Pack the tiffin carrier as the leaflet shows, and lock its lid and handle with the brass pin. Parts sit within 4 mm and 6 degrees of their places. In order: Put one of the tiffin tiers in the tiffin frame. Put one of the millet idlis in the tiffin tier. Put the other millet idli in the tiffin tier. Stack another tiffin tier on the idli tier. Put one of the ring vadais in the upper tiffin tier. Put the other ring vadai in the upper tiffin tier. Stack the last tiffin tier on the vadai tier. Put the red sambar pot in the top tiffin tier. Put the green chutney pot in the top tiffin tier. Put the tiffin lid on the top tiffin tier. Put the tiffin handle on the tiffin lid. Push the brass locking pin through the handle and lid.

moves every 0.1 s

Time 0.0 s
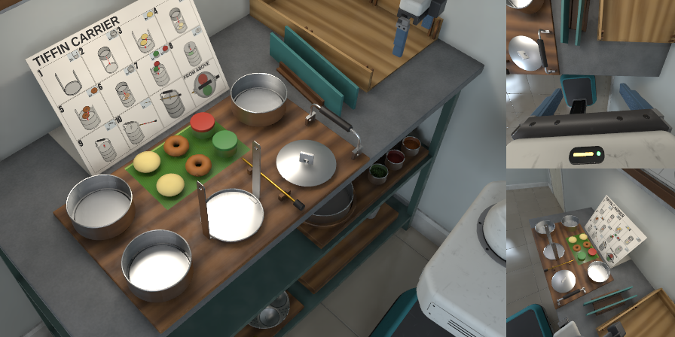C552 R589715510499600500564500577110e623616434

hold
B503500498
B512500493
B524500486
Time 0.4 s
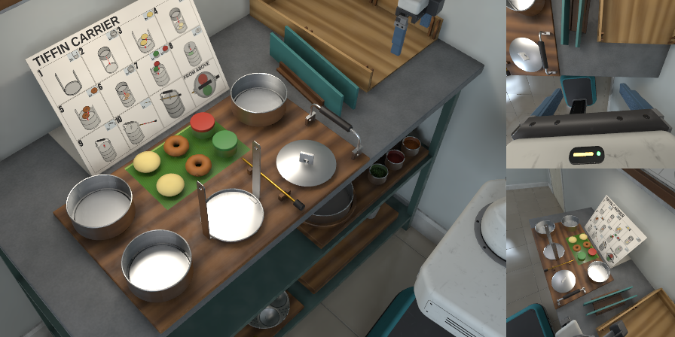C552 R587715511499600500564500577110e622616435

B534499478
R499501502 B540499471
B542499468
B540498468
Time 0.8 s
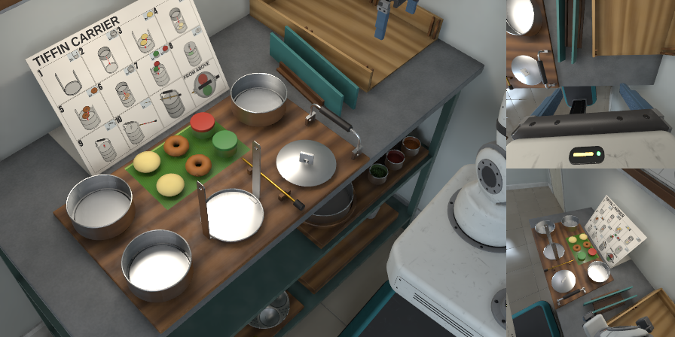C552 R580715525499600500568500574110e612616445

B533498472
B521498479
hold
R501499498
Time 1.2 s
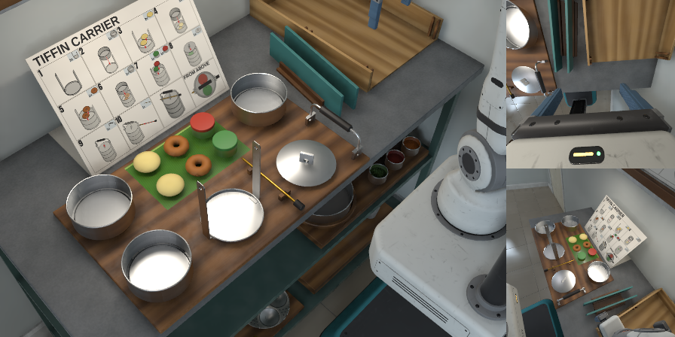C552 R580715532499600500571500571110e607616452

hold
hold
hold
hold
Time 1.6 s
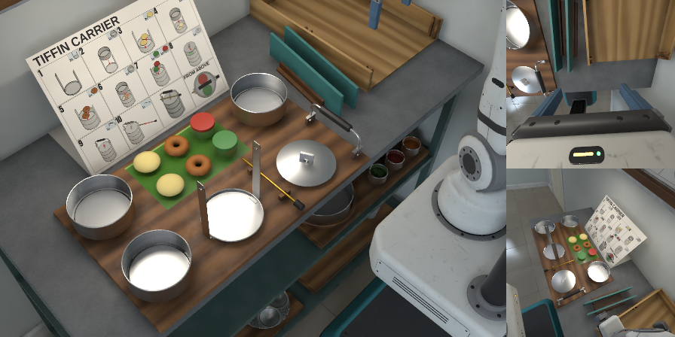C552 R579715531499600500571500571110e607617453

hold
hold
R494501491500499500460 B500500500
R488501481500498500460
R479502469500496500460
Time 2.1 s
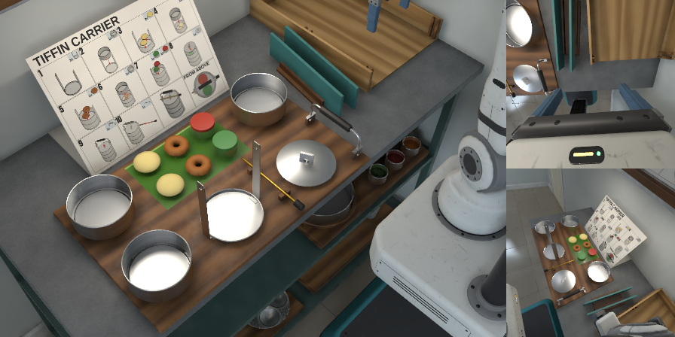C552 R577716528499600500570500572106e607616450

R474502462500493500460
R469504455500488500460
R467504452500485500460
R467504451500484500460
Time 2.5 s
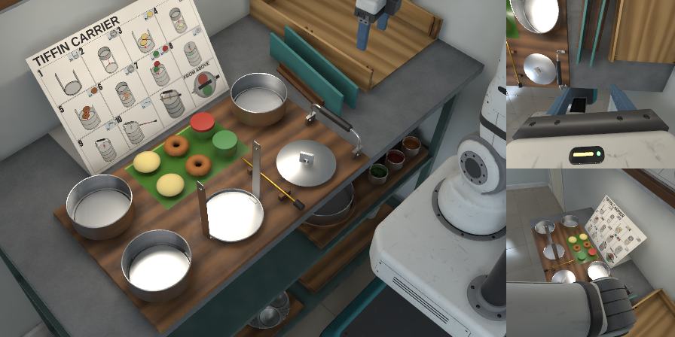C552 R566717511500600501559500581070e607614441

R467504451499485500460
R466504451499485501464
R466504451499484501500
R466505451499484501500
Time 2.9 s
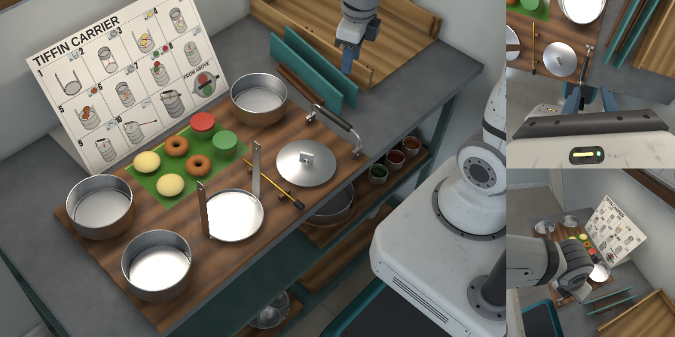C552 R553719491500600500540500592034e609613434

R465506451499484500500
R464507452499484500500
R464508452500484500500
R464509452500484501500
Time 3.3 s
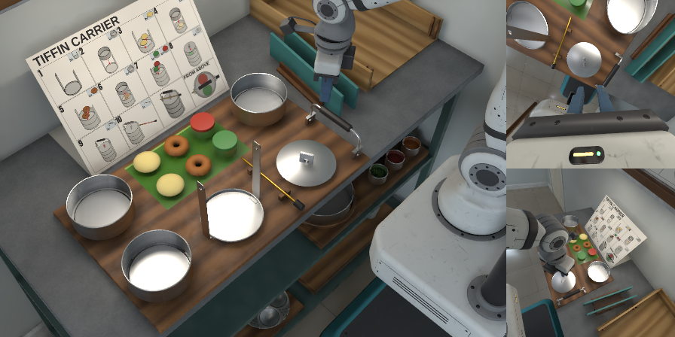C552 R539722472500600500519499598025e607614433

R464510453499484501500
R463511454499484500500
R462512455499485500500
R461513454499485500500
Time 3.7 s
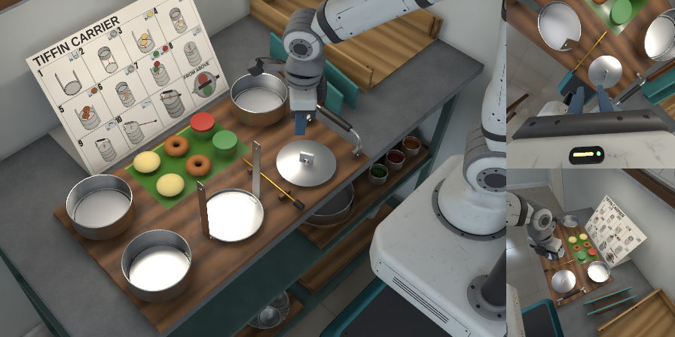C552 R525726453500600501498499600025e598615433

R462514455499484501500
R461515456499484501500
R460515457499484501500
R460516457499484500500
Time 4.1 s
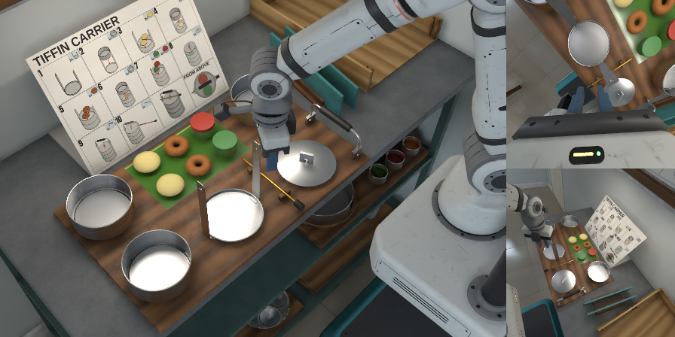C552 R510732435500600500476500597025e584618430

R460518457500484500500
R460519458500484500500
R460519458499484501500
R460518459499484501500
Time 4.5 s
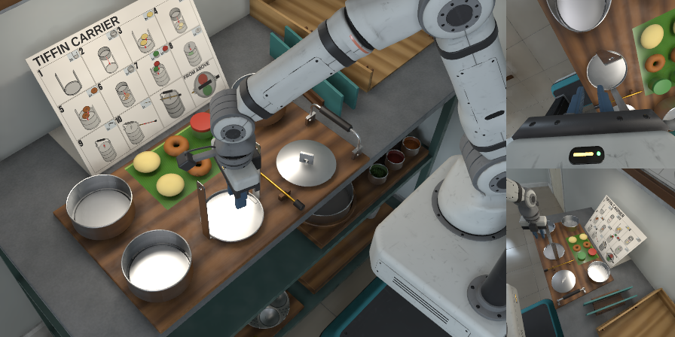C552 R496738420501600501458500591025e568625424

R460518459499485500500
R460519459500485500500
R460519459500485501500
R464517462500487501500
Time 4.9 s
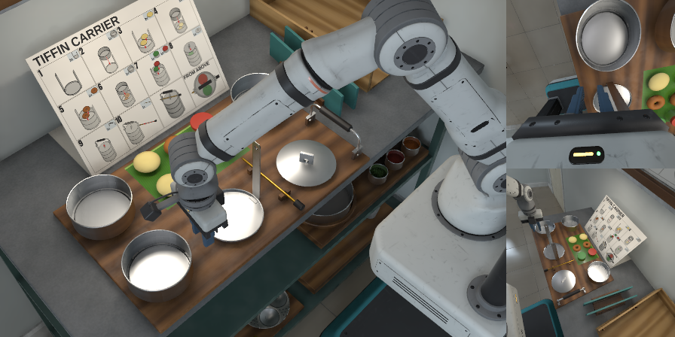C552 R481745404501600500440500580025e553635416

R468515467499491500500
R475512476499495500500
R482509483
R491504491500499501500
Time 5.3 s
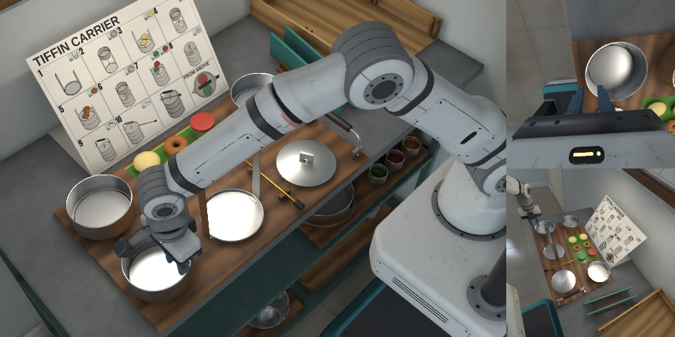C552 R468751391501600500431501572025e544644410

hold
hold
hold
hold
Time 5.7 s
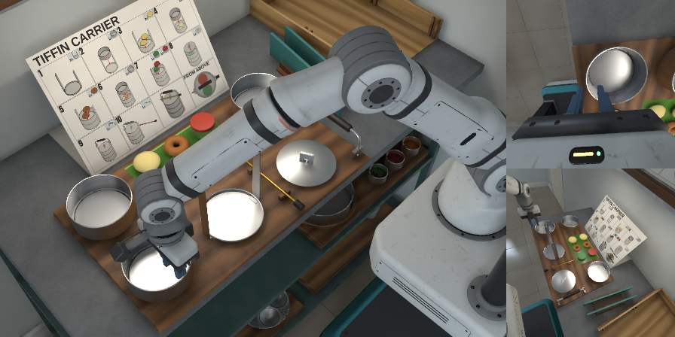C552 R468752390500600500430500572025e544645410

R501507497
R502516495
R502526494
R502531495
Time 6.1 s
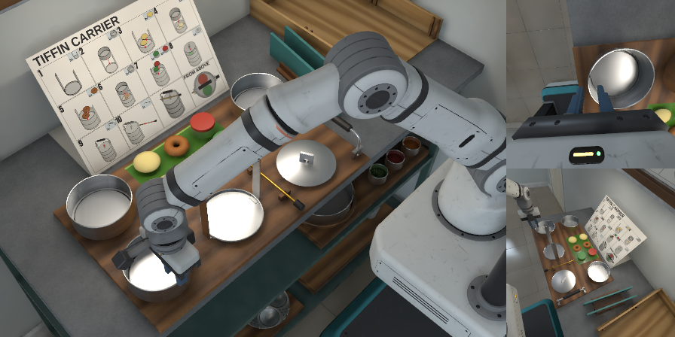C552 R468756389500600500431500572025e542647409

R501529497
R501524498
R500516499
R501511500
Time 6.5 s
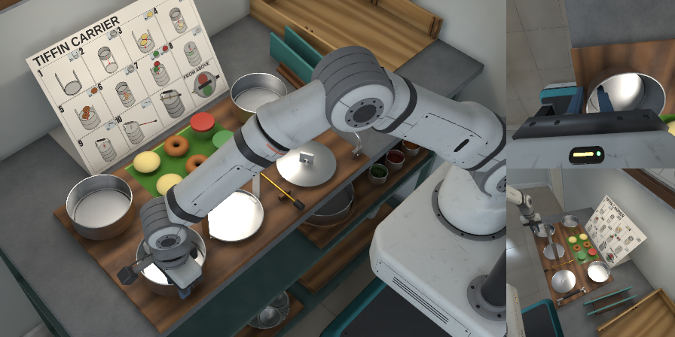C552 R468767387500600500431500572025e538652407

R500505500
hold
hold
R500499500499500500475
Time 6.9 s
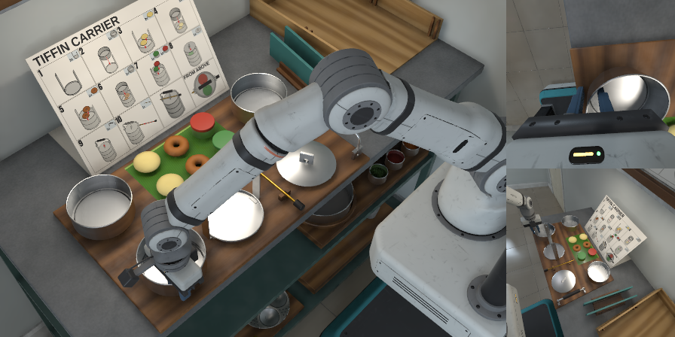C552 R468769387500600500431500572025e538652407

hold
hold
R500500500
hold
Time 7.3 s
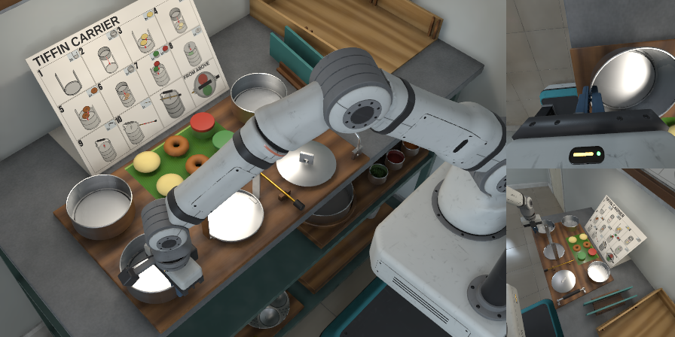C552 R468768387500600499431501572004e538652407

hold
R501501500500500500500
hold
hold
R500500500
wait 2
R500491500
R500479500
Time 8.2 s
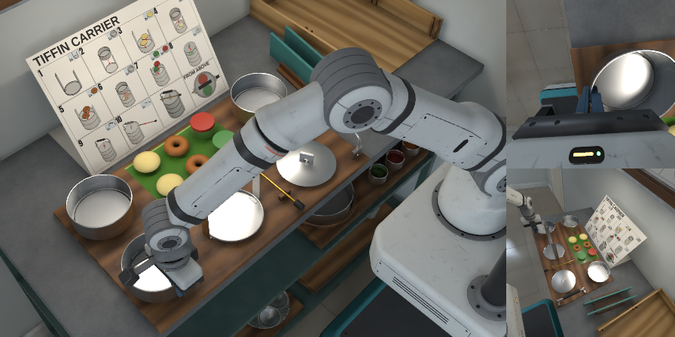C552 R469768387500600500431501572003e538652407

R500464500
R501454501
R501446502
R502443503
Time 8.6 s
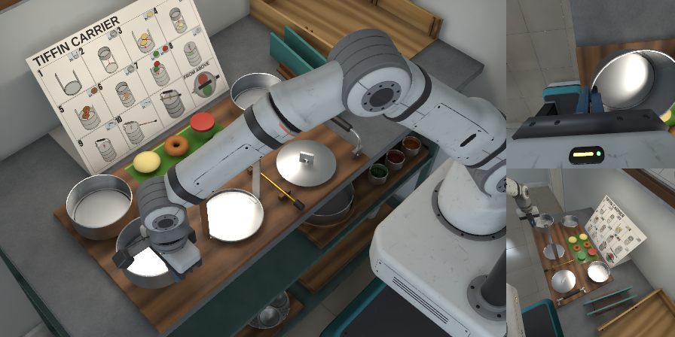C552 R469751388500600499431501572003e545644409

R504442504
R506443506
R509448509
R513455512
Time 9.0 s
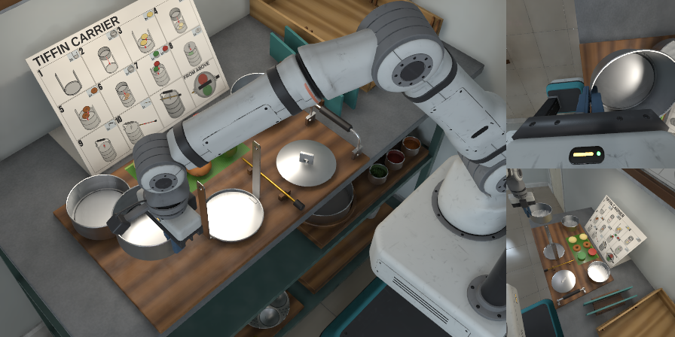C552 R471729390500600499431501572003e554635412

R519464518
R526472525
R534482532
R538490536
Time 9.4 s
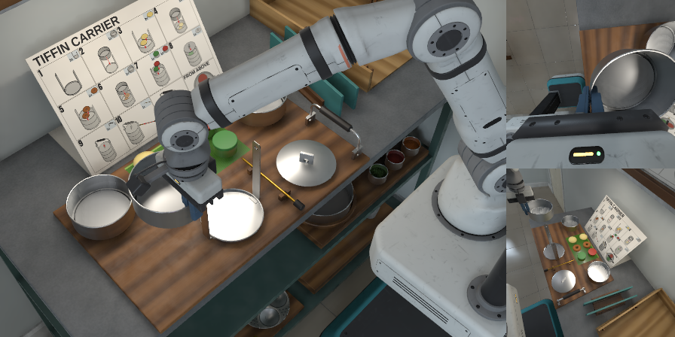C552 R481717400500600499431501572003e566626418

R538497535
R533500532
R526501525
R518501517
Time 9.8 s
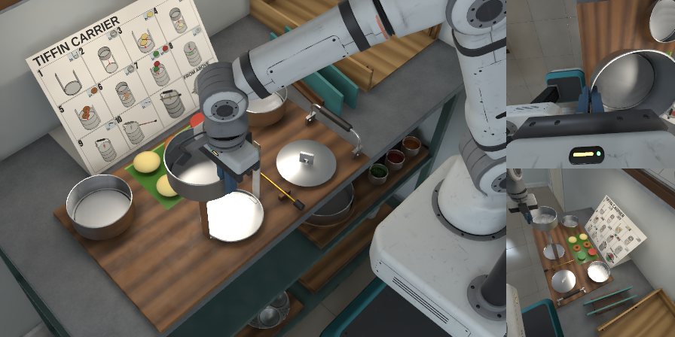C552 R494717412500600499431501572003e578620423

R509500509
R503500503
hold
hold
hold
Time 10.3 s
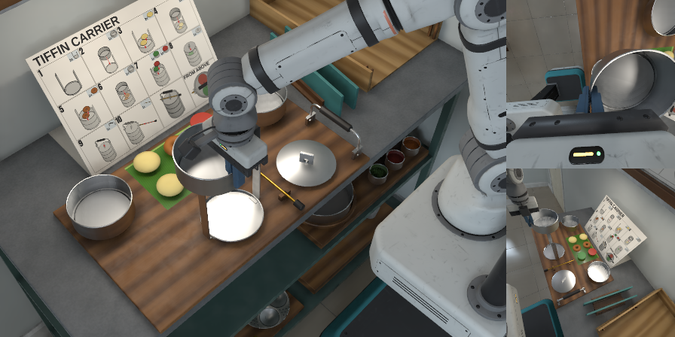C552 R497717415500600499431501572003e580619424

R506499506
R512499512
R517500516
R516503515
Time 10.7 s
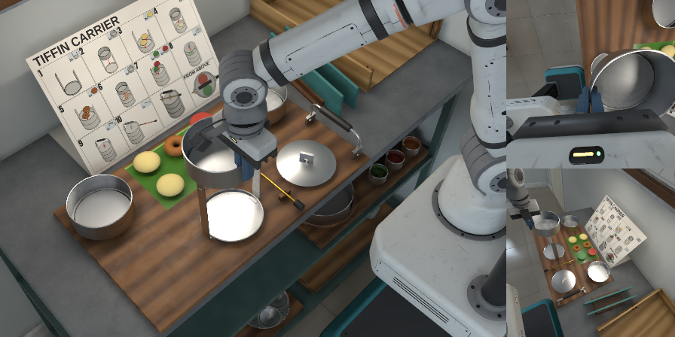C552 R501717419500600499431501572003e583618426

R511509511
R506514507
R502519502
R501523500
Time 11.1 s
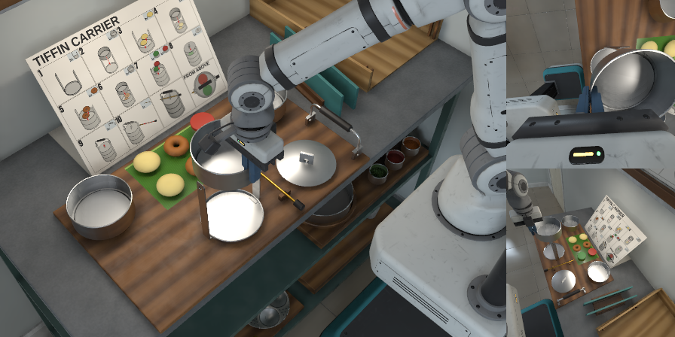C552 R504724422500600499431501572003e584618426

R500530500
R500537500
R500543500
R500544500
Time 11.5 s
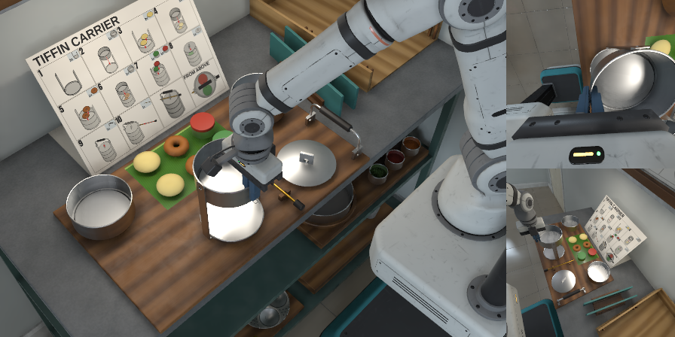C552 R504737422500600500431500572003e576621426

R500542499
R500537500
R500528500
R500519500
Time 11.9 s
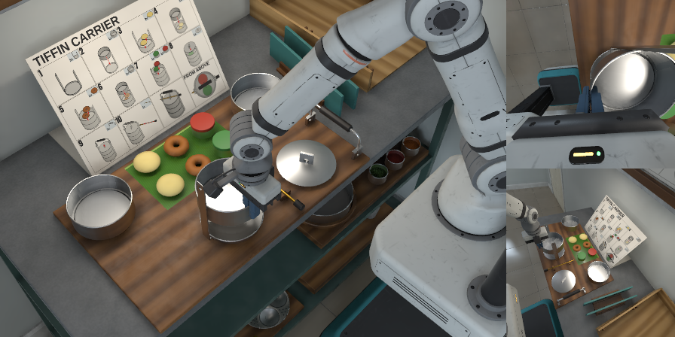C552 R504752422500600499431501572003e566626425

R500509500
hold
hold
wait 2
R501508500
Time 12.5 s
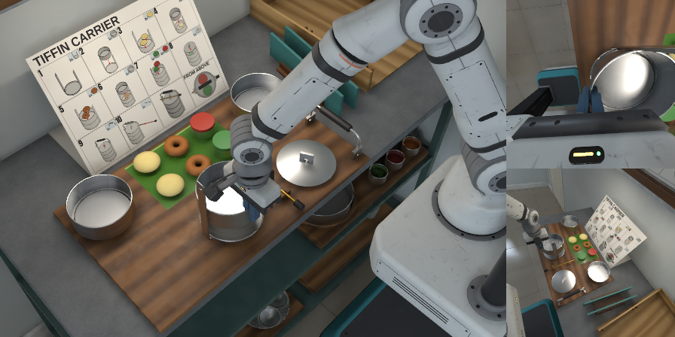C552 R504755422500600499431501572003e565627425

R501518500500500501500
R501524500
R500522501
R500516501
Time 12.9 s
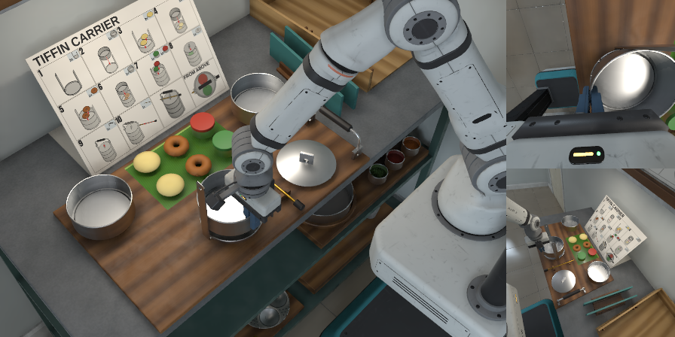C552 R504763422500600499431500572003e559630425

R500511500
R500507500
R501506500
hold
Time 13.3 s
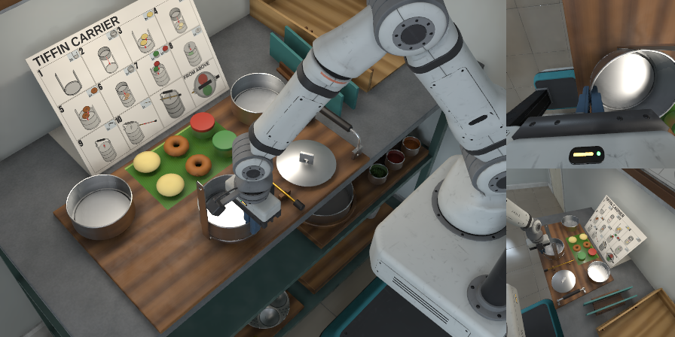C552 R504766422500600499431500572003e557632425

R500501500
hold
hold
R500500500500500500515
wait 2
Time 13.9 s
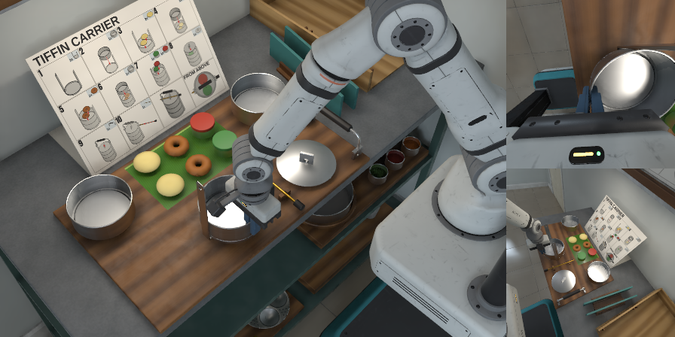C552 R504767422500600500431500572003e556632425

hold
hold
hold
hold
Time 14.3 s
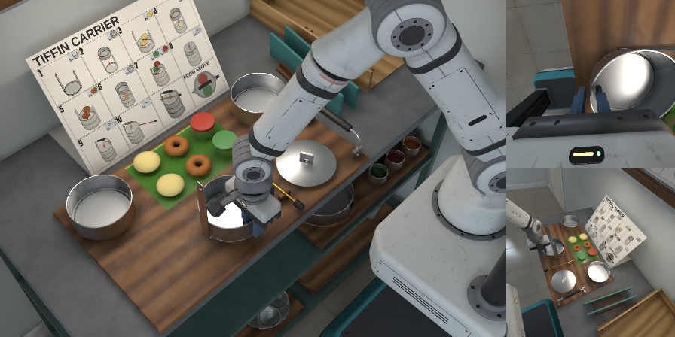C552 R504767422500600500431500572018e556632425

hold
R500494500
R500485500
R500473500500501500500
R499462501500503500500
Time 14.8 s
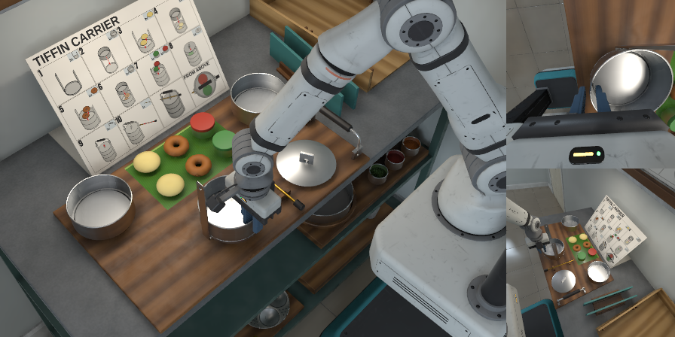C552 R504762422500600500431500572018e560629425

R497459503500508500540
R495464505500514500540
R493472509500519500540
R489477513500520500540
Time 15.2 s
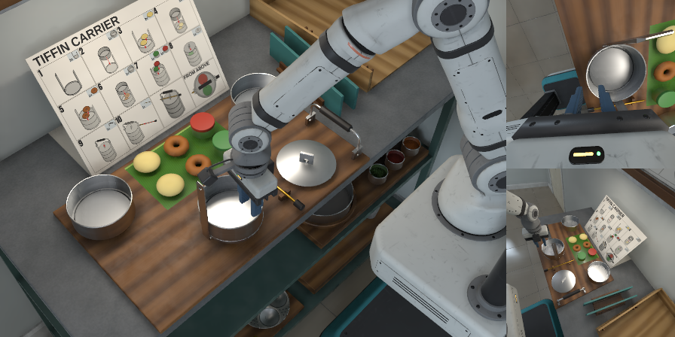C552 R502747424499600500444500583033e569624426

R486482517500520500538
R483487519500520500500
R482492521500520499500
R481496521500520500500
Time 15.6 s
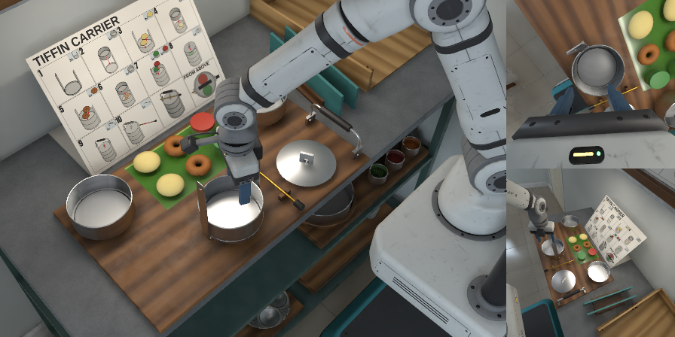C552 R497742430499600500466500594065e568625429

R480499521500520500500
R479501520500520500500
R478504520500519500500
R478507518500519500500
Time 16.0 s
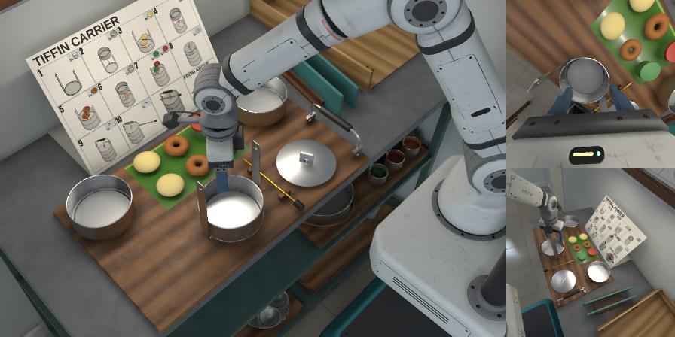C552 R488741438500600499494501600071e562628433

R478509516500520500500
R477510514501520500500
R477512513501520501500
R477514512500520501500
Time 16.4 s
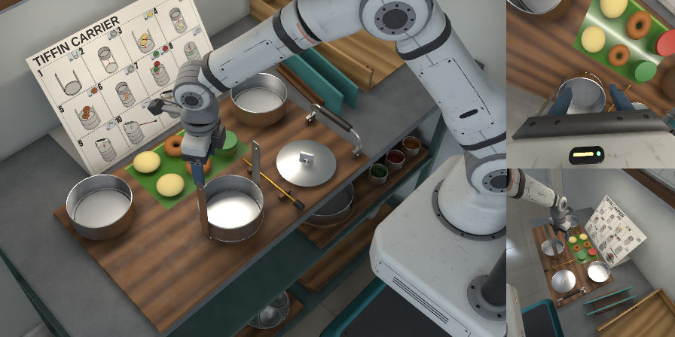C552 R478746445500600500525500597071e553634436

R477515510500520500500
R477516509500519500500
R478516508500519500500
R478516508500520501500
